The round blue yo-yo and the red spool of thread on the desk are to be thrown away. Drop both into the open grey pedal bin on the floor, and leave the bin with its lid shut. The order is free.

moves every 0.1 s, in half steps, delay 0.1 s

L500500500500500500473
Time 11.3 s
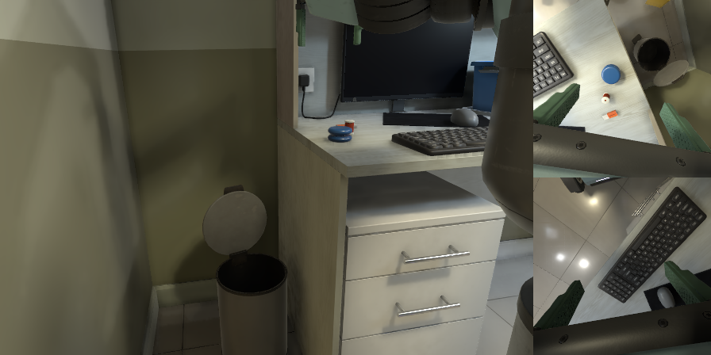C519 R635480420499600500411500546110e671438356 L534495452500600501411500546110e478457405

L503510501502496499500
L508526503502492499500
L512550503504484498500
L520572506508476499500
L523586507510474498500e498540512
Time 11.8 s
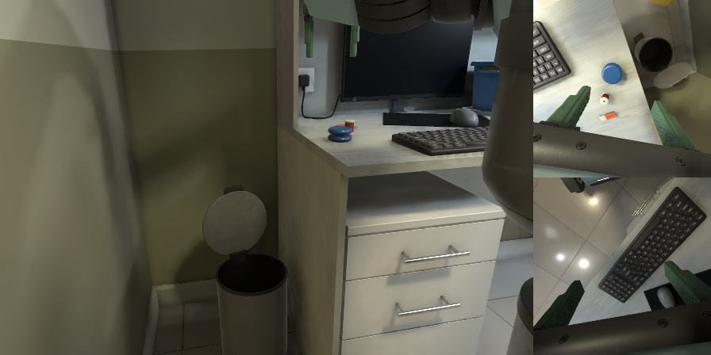C519 R635480420499600500411500546110e671438356 L537503452501600503407499537083e478459405

L523592507509474496500e498542512
L520592506509474496500
L518586505507476497500
L515570504505484498500
L512550503504492498500e509520511
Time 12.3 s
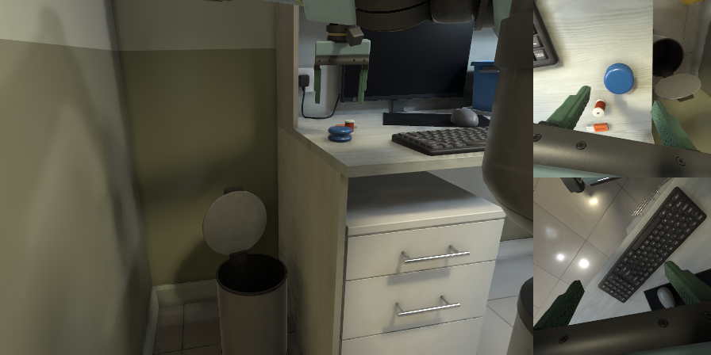C519 R635480420499600500411500546110e671438356 L542528455501599511401499514083e478467408

L510528502502496499500
hold
hold
hold
hold
L500514500
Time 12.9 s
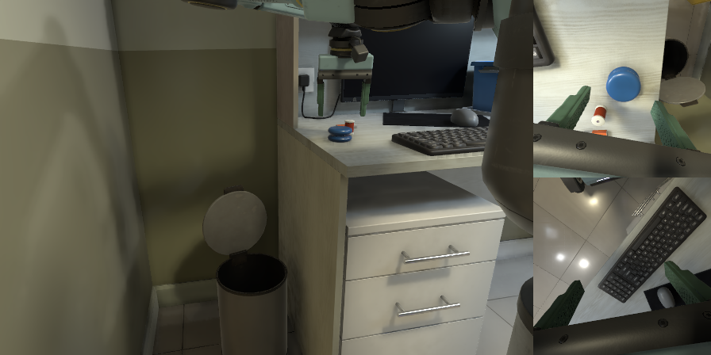C519 R635480420499600500411500546110e671438356 L544533455501599513401500511083e479470410

L498530501
L499542503
L501546502
L501542502
L499532503
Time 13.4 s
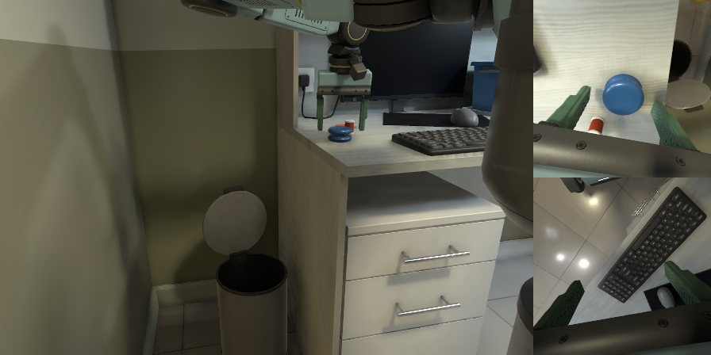C519 R635480420499600500411500546110e671438356 L544543456501599513401500511083e480472411

L498516501
L500504500
hold
L500500500500500500460
L500500500500500500460
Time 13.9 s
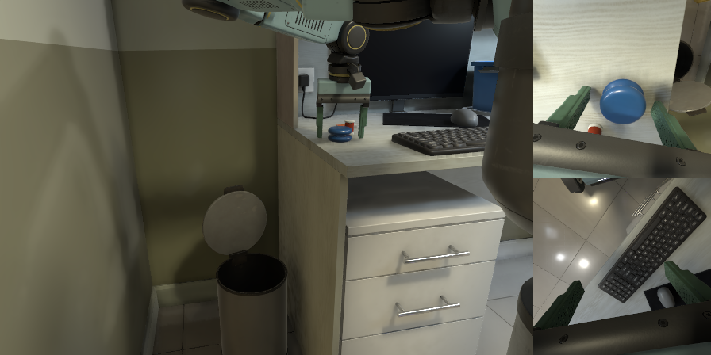C519 R635480420499600500411500546110e671438356 L544546456501599513401500511083e481473411

L500500500500500500460
L500500500500500500460
L500500500500500500490
L500500500500500500490
L500500500500500500490
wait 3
L500498500
L498486501
L496472500
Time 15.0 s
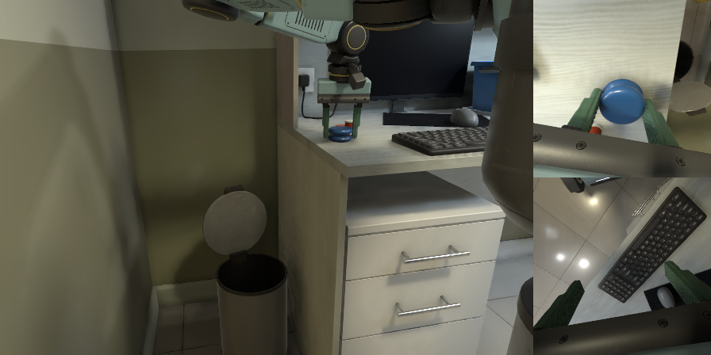C519 R635480420499600500411500546110e671438356 L544546456501599513401500511054e481473411

L493456499
L492448497
L495454498
L496468500
L497484499
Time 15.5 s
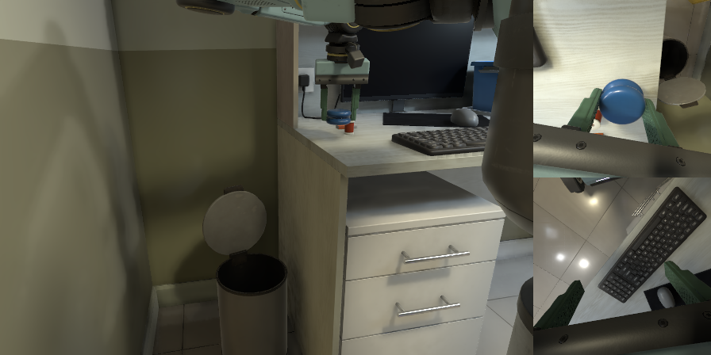C519 R635480420499600500411500546110e671438356 L542535455501599513401500511054e478471409

hold
L500500500
hold
L496500502
L481500502503498501500
L460500504507494501500
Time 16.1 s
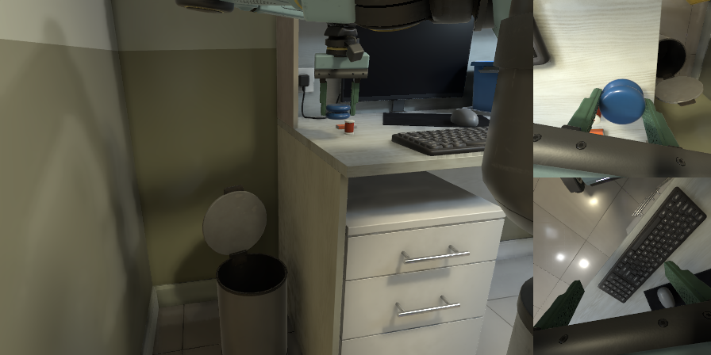C519 R635480420499600500411500546110e671438356 L541533455501599513401500511054e478471408

L433500507512492502500
L412506512514490503500
L403524514515488504500
L407542512515486504500
L420562511512488503500
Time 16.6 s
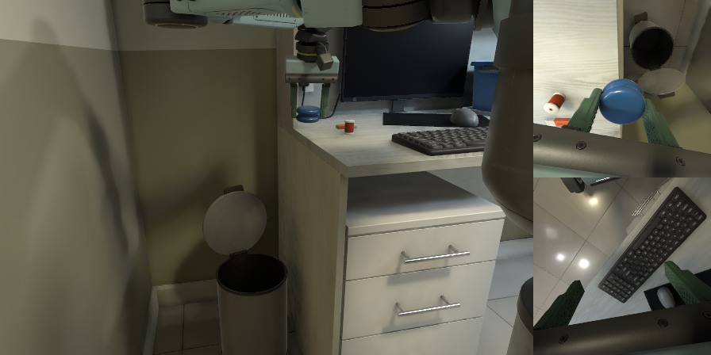C519 R635480420499600500411500546110e671438356 L522535457497597523400496503054e467479396

L435580511512490503500
L448592510511492504500
L458596509510492502500
L468598507510492502500
L475600507508494503500
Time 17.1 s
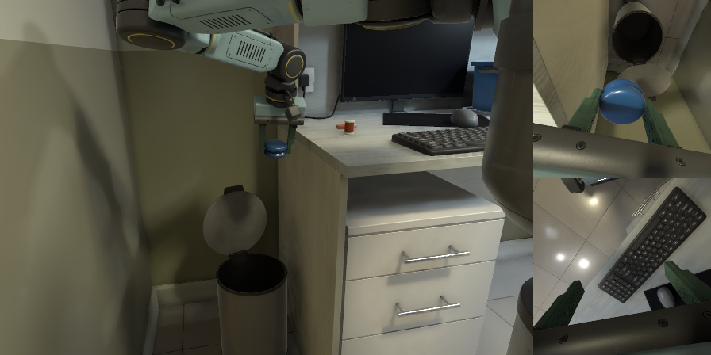C519 R635480420499600500411500546110e671438356 L505557460491594533400493493054e462484388

L479602507507496501500
L481604506507496501500
Re500500500 L481604506507494501500e534520544
L482602508507494501500e538534542
L480606504507494501500e542544541
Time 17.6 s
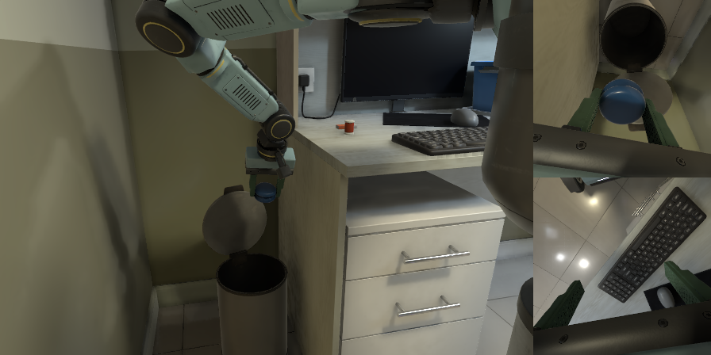C519 R635480420499600500411500546110e671438356 L498586462487591539401492487054e468486398

L482602508507494501500e544552535
L482602508505494502500e549560531
L481602506505496502500e553568527
L481596506507496501500
L484588507507496501500
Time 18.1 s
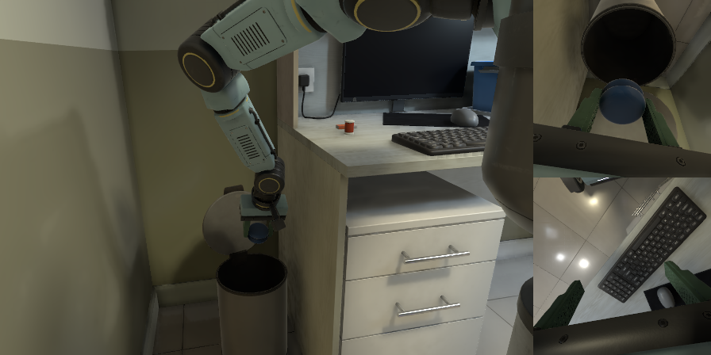C519 R635480420499600500411500546110e671438356 L493615464484589543402491482054e481502408

L487568506505496502500
L491544504503496501521
L495520502
hold
hold
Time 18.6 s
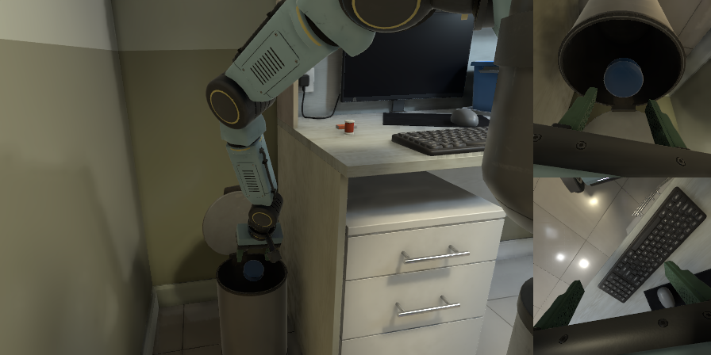C519 R635480420499600500411500546110e671438356 L490632465482587546403491478074e490516408

hold
hold
hold
hold
L504482498500500500480
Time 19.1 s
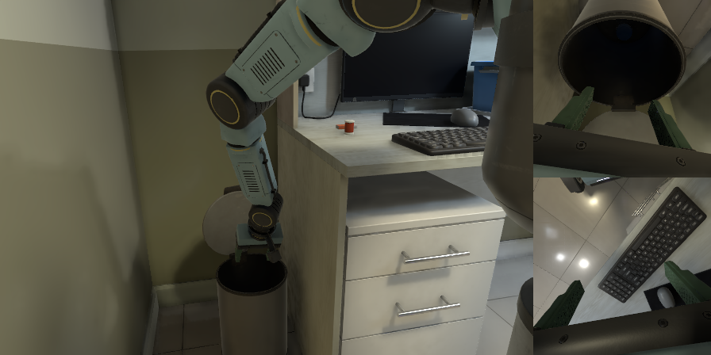C519 R635480420499600500411500546110e671438356 L490632465482587546403491478075e490516408

L508462499
L511438500497502499500e467442505
L514420496495502498500e460428502
L515408495495500498500e452424490
L517402495495502498500e450430480
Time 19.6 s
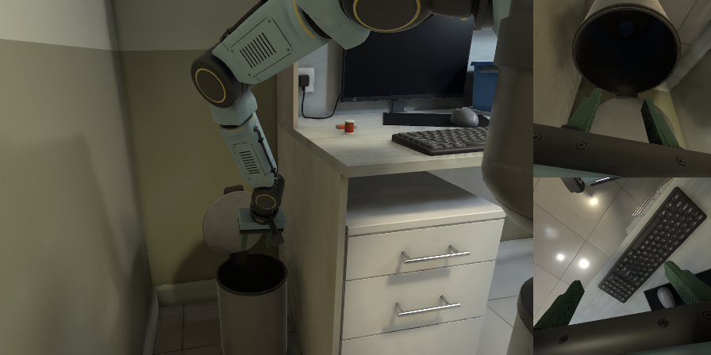C519 R635480420499600500411500546110e671438356 L492619464483588544403492479055e483505409

L518402496494502496500e450436471
L518402496494502496500e455448467
L518400496495502498500
L518400496495502498500
L518402496495502498500
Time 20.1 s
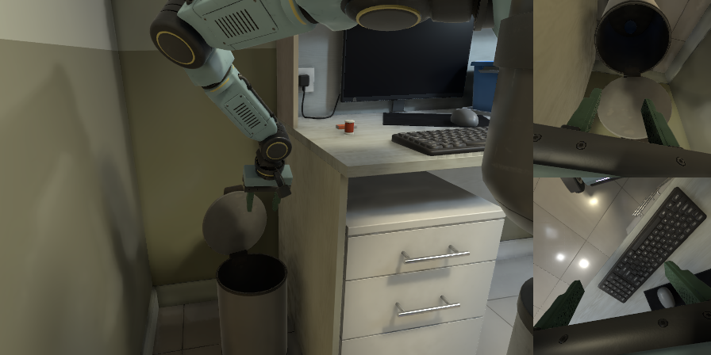C519 R635480420499600500411500546110e671438356 L497591463486590540402493481055e470489400

L519400498495500498500
L519400498495500498500
L518402496495502498500
L522404499495502498500
L529404501495502498500
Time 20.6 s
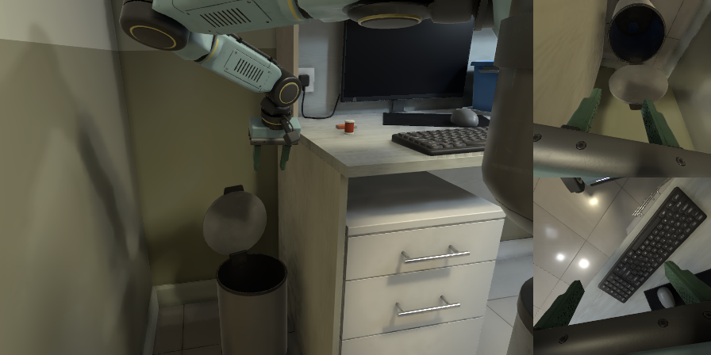C519 R635480420499600500411500546110e671438356 L502563462489593536402495483055e463483390

L538406503494502496500
L545412504492502497500
L558422508492502497500
L569432513490502498500
L580444518489502496500
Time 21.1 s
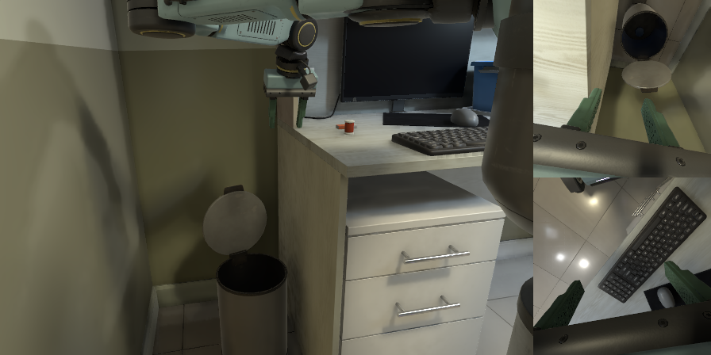C519 R635480420499600500411500546110e671438356 L514538463493595530401497485055e465481393

Re500500500 L589460520489502496500e557478567
L595478522490502498500
L596490526490502498500
L593506523492502497500
L584514522494502496500
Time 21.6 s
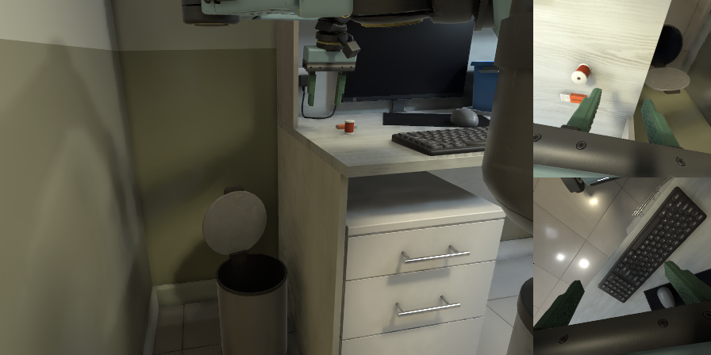C519 R635480420499600500411500546110e671438356 L538528469496598521401499487055e481476412

L564516516495500498500
L539516509497500499500
L518508505
hold
hold
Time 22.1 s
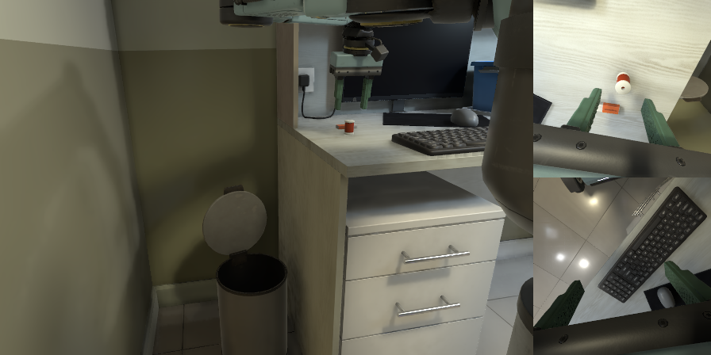C519 R635480420499600500411500546110e671438356 L553532473498599517401500488055e493477420

hold
L500516500
L499532503
L499544503
L499548503
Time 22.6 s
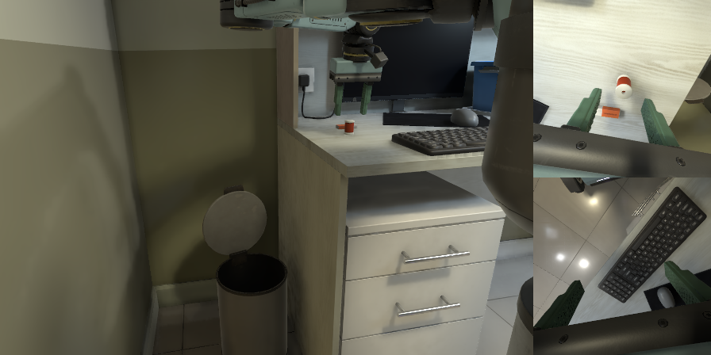C519 R635480420499600500411500546110e671438356 L553536474498599517401500488055e493478420

L499544503e504508500
L499532503
L501516502
hold
L500500500
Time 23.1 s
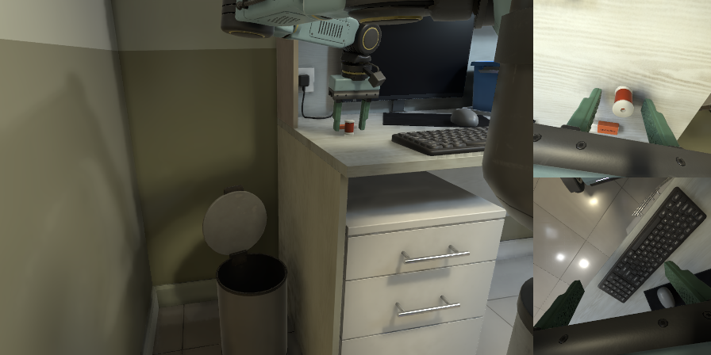C519 R635480420499600500411500546110e671437356 L553545474498599517401500488055e494480421

L500498500500500500460
L500500500500500500460
L500500500500500500460
L500500500500500500464
hold
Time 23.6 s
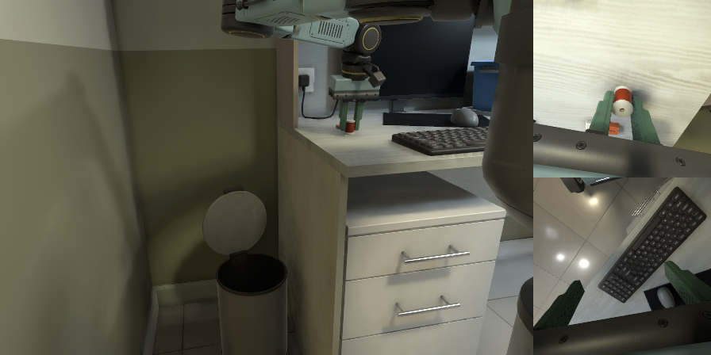C519 R635480420499600500411500546110e671437356 L553545474498599517401500488024e494480421

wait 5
L499498498
L497486499
L497472497
L494456496
L493448494
L493454494
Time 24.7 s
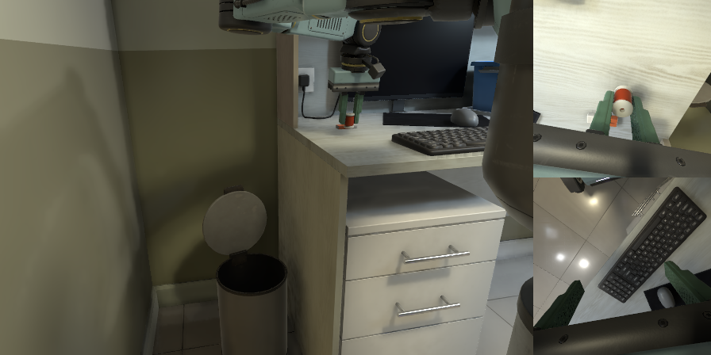C519 R635480420499600500411500546110e671437356 L552539473498598517401500488023e493479420

L494468496
L497484499
hold
hold
L483502496502500499500
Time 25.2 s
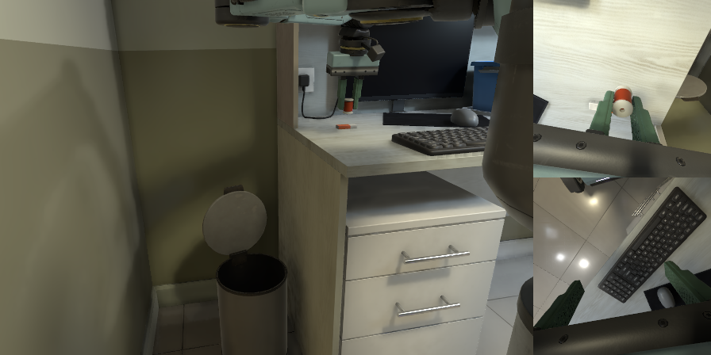C519 R635480420499600500411500546110e671437356 L551532473498599517401500488023e491477419

L463502490504500500500
L436502484507498501500
L417504480508498503500
L405510476508498503500
L402518475508498503500
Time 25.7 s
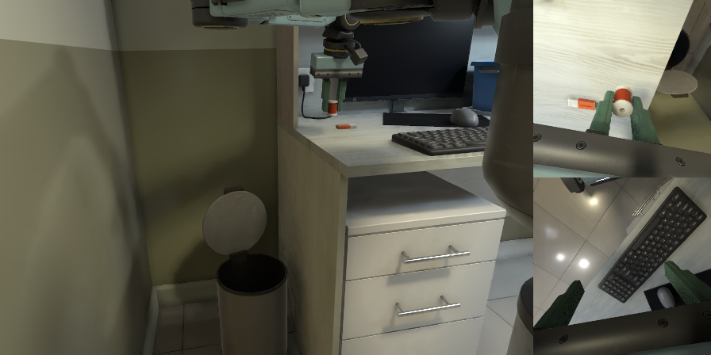C519 R635480420499600500411500546110e671437356 L538532469497598522401500487023e480478411

L405534478510498502500
L413550481511498504500
L424564485509498505500
L435576491508496503500
L446588495508496503500
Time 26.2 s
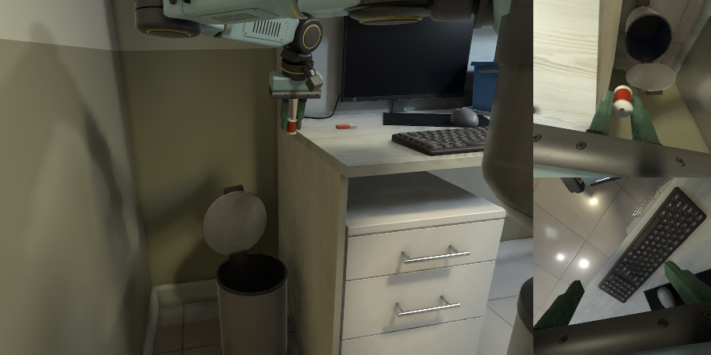C519 R635480420499600500411500546110e671437356 L514544463493595530401497485023e465481394

L455594498508498503500
L467596499507500501500
L475598502507498501500
L479600502505498502500
L480602504505498502500
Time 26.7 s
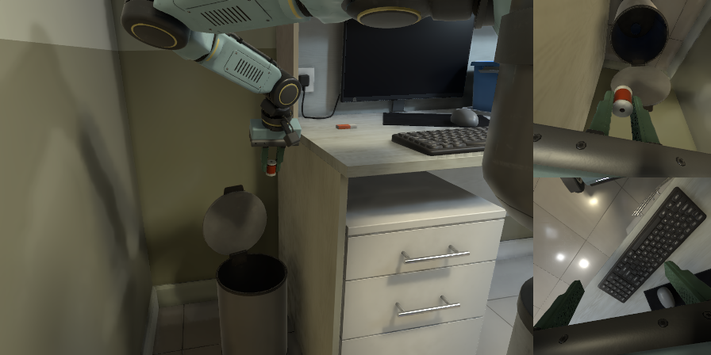C519 R635480420499600500411500546110e671437356 L502570462490592537402496483023e464484392

L480602504505498502500
L482600504505498502500e535528541
L482600504505498502500e543534544
L482596508506498504500
L480600504506498504500
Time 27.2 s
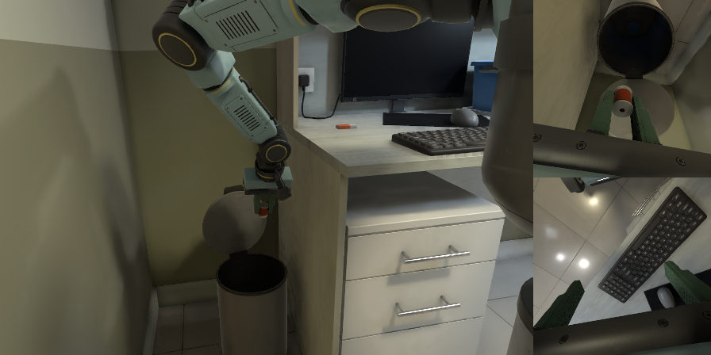C519 R636480420499600500411500546110e671438356 L497598464487590541402495481023e473492403

L480600504505498502500
L482596504505498502500
L484588503505498502500
L488566503
L492542501503500501522
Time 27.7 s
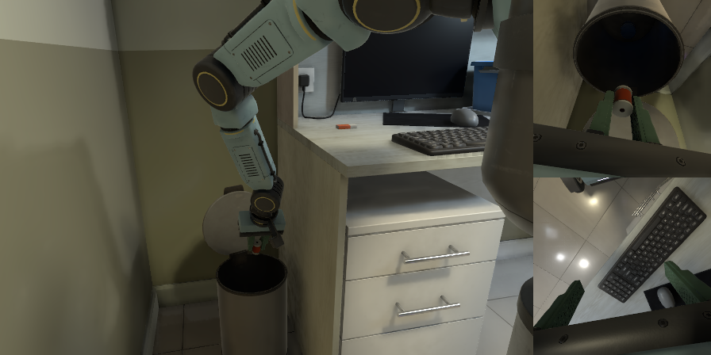C519 R635480420499600500411500546110e671438356 L492625465484588545402493479023e486510409

L496520500
hold
hold
hold
hold
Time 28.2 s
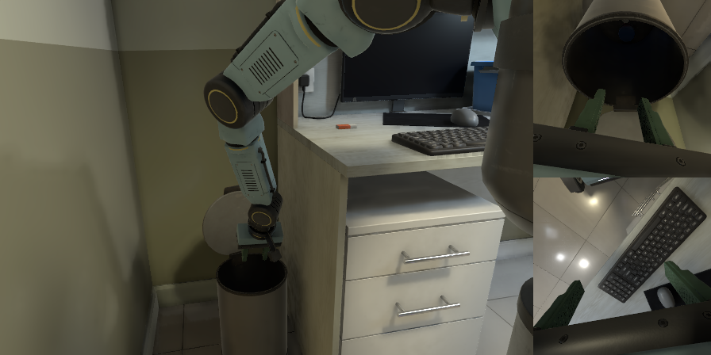C519 R635480420499600500411500546110e671438356 L491631465484587546402493479045e489516408

hold
hold
L496482506499496498460e497482508
L495460513499494498460e488462512
L492434521498492496462e473444508
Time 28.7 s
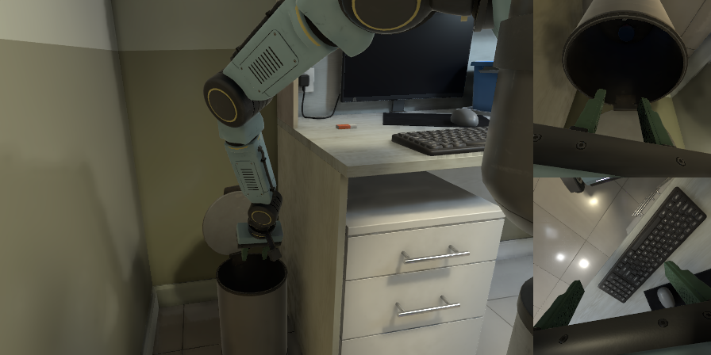C519 R635480420499600500411500546110e671438356 L490630465484588546403494478038e489514409

L488414527498488495500e464430503
L487402530497486493500e458430494
L487402530497486493500e455438482
L485400531497486493500e458446479
L486400532497486493500e464452478
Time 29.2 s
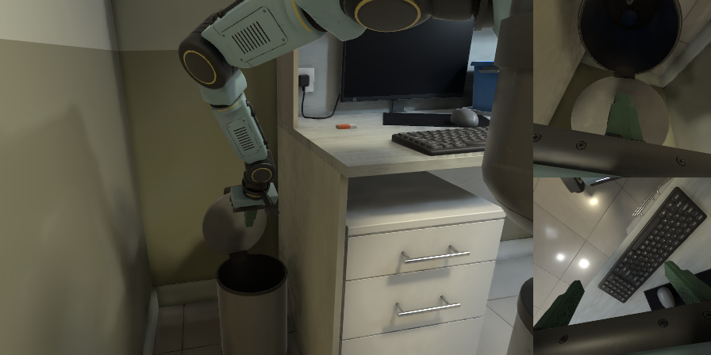C519 R635480420499600500411500546110e671438356 L487606472484589542406498467000e479497408

L484404538497486493500e475462483
L481408547498488495500
L473422558498490496500
L469440564498492496500
L472472560
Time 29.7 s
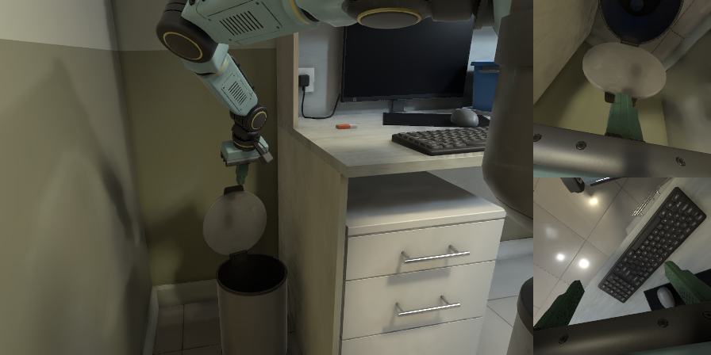C519 R635480420499600500411500546110e671438356 L481580484484591538410503456000e473487404

L477506552
L482540538
L490562526
L494560516
L496544511
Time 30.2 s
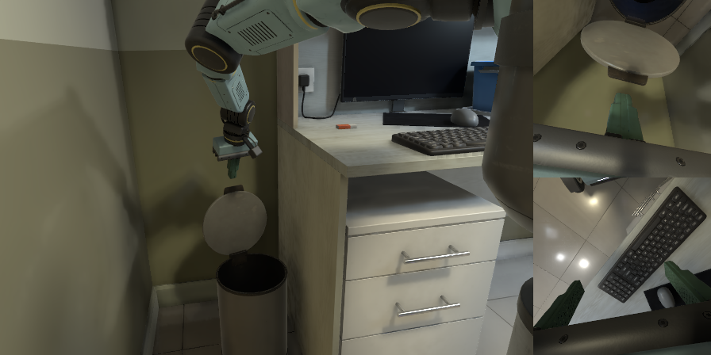C519 R635480420499600500411500546110e671438356 L475584496485592537411504454000e483494412

L498524505
hold
hold
hold
hold
L505502487
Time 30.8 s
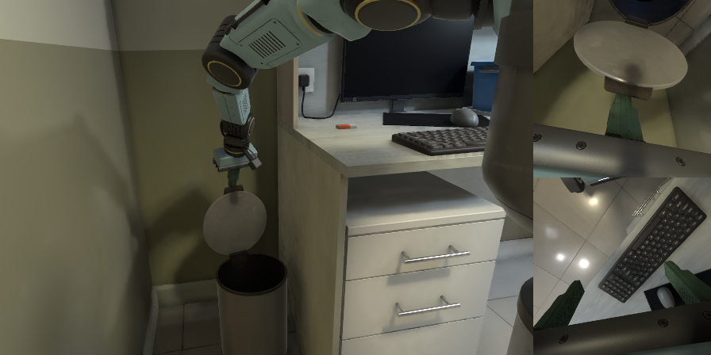C519 R635480420499600500411500546110e671438356 L475590498485591538411504455000e488499414

L512506473
L516508462
L521510458e476474489
L525512452
L527514447499500498500
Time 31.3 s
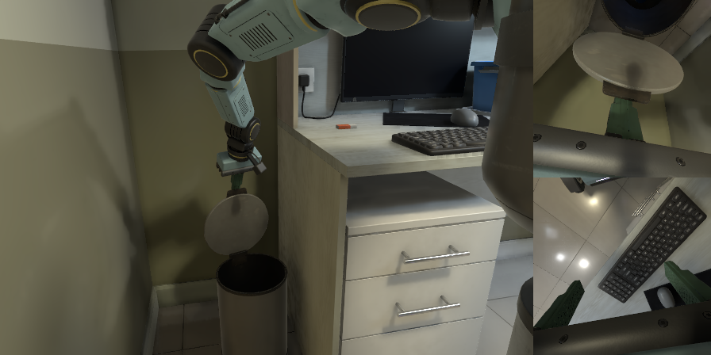C519 R635480420499600500411500546110e671438356 L478592490484591538411503455000e482495412

L528518440
L530522439
L524522450
L517516464
L508508483
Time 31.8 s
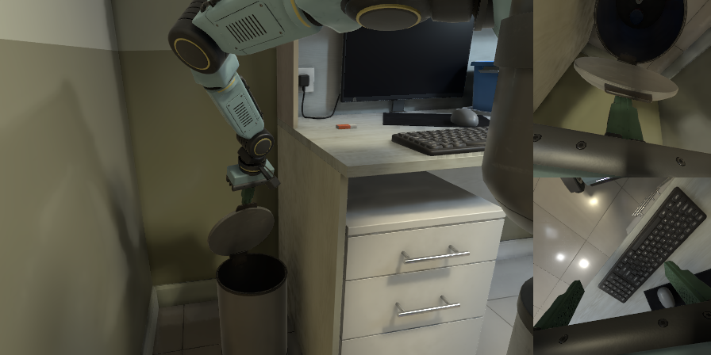C519 R635480420499600500411500546110e671438356 L486597476485591538411504455000e476492407

L502502495
hold
hold
hold
hold
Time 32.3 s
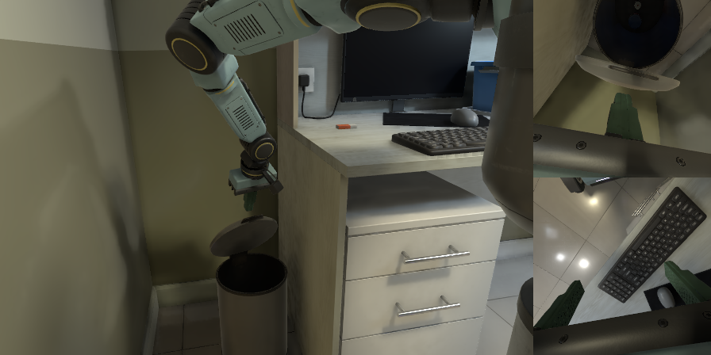C519 R635480420499600500411500546110e671438356 L487598473485591538411504455000e476492406

hold
L501486493493500499540
L503468481486500497540
L505446467479500496540
L508432457472500495540
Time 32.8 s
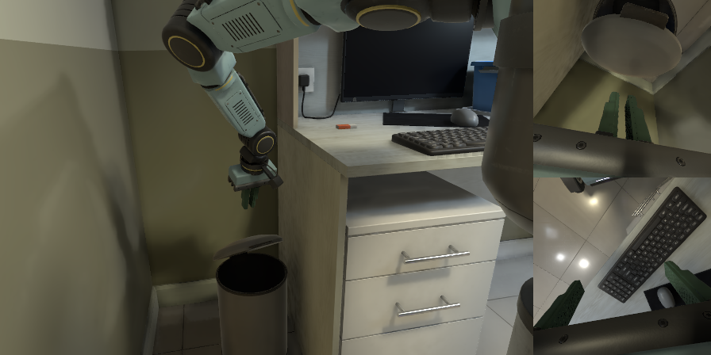C519 R635480420499600500411500546110e671438356 L488594471486593533411503454018e474490404

L510424452469500494540
L509426455469500494540
L506442465474500496540
L506462478484500498535
L504482489491500500500
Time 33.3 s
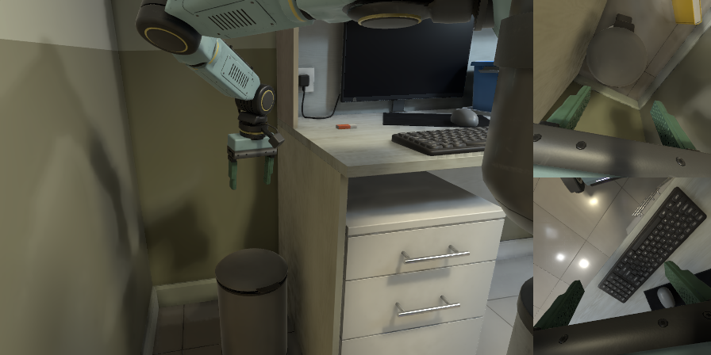C519 R635480420499600500411500546110e671438356 L490576460491599508411496455090e467485396

L500496496
hold
hold
hold
hold
